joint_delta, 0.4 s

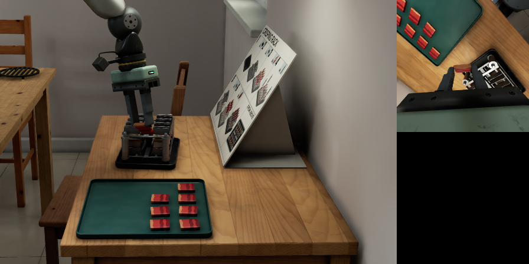R joints -9 29 1 110 -20 35 -21, 552 43 133, 17 -16 -97, -71 66 -23, 37. Torso joints 581. Base. Camera 600 -1338 564, 6 95 -31, 100 -5 2

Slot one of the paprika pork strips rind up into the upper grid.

R424529507434444658476499 B500500500
